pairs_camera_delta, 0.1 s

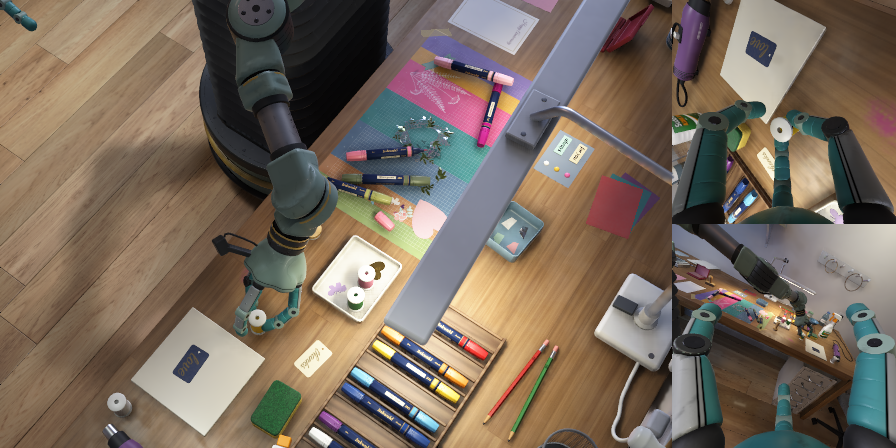R -476 -383 1270, 88 45 -15, -47 82 -32, 142, tips 0 -82 147, 71 41 147, -71 41 147. L -127 149 1286, -35 80 49, -47 -60 64, 26, tips 0 12 146, 28 -16 147, -15 -12 144. Camera 1251, 0 -45 -89

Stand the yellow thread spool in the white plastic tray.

R: position x=+0 y=+0 z=+0 rotation rx=+0.0 ry=+0.0 rz=+0.0 | L: position x=+1 y=-8 z=-14 rotation rx=+0.0 ry=-0.1 rz=-0.2 grip=-15 thumb thumb_x=+0 thumb_y=-6 thumb_z=-3 index index_x=+0 index_y=+0 index_z=+0 middle middle_x=+5 middle_y=+7 middle_z=-3
